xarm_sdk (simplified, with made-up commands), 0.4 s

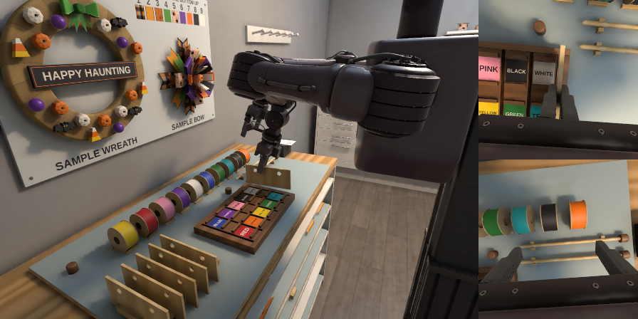R 604 -294 214, 37 0 -93, 0 -100 0, 110. L 470 -123 121, 29 0 -96, 0 -100 0, 5. Base. Camera 72 709 527, 47 -80 -37, -87 -50 -3
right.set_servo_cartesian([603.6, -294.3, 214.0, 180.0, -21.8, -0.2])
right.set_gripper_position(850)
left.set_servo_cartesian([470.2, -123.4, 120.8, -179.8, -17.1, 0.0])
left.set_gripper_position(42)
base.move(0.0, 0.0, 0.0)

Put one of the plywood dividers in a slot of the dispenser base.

right.set_servo_cartesian([603.7, -293.5, 214.2, 179.9, -21.8, -0.1])
left.set_servo_cartesian([470.5, -123.7, 115.8, -180.0, -17.1, -0.1])
left.set_gripper_position(0)
